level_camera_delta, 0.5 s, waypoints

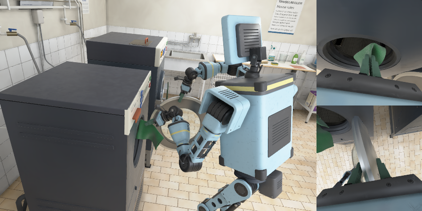R 206 618 1407, -27 96 -1, 6 2 100, 40. L -17 698 1168, -81 55 19, 21 -3 98, 5. Camera 1641, 3 44 90, 100 -8 0

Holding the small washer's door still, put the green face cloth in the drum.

R499496500499501501460 L501532499499500500495
